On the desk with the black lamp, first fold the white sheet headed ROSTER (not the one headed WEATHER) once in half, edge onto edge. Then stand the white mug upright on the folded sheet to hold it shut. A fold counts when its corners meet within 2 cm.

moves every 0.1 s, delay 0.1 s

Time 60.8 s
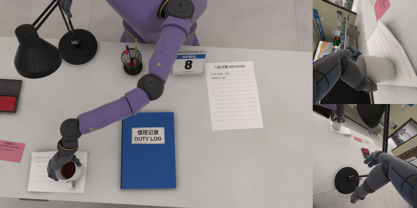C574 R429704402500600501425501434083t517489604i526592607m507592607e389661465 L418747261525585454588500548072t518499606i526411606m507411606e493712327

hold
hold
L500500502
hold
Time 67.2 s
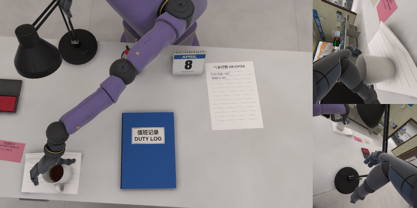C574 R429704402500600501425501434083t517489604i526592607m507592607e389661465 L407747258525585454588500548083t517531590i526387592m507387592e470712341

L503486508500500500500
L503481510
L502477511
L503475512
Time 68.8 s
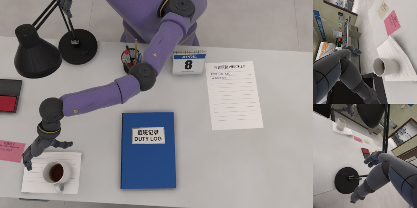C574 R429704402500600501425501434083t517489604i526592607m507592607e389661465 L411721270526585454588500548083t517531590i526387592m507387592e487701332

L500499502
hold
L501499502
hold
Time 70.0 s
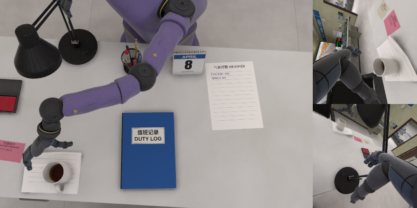C574 R429704402500600501425501434083t517489604i526592607m507592607e389661465 L411721270526585454588500548083t517531590i526387592m507387592e487701332

hold
hold
hold
hold
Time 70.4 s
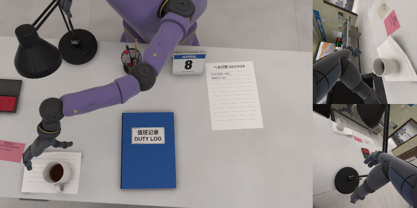C574 R429704402500600501425501434083t517489604i526592607m507592607e389661465 L411721270526585454588500548083t517531590i526387592m507387592e487701332

hold
hold
hold
hold
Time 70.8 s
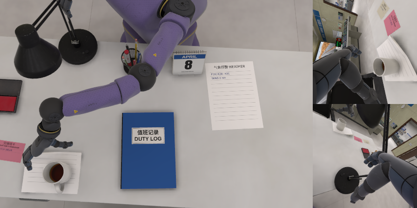C574 R429704402500600501425501434083t517489604i526592607m507592607e389661465 L411721270526585454588500548083t517531590i526387592m507387592e487701332

done
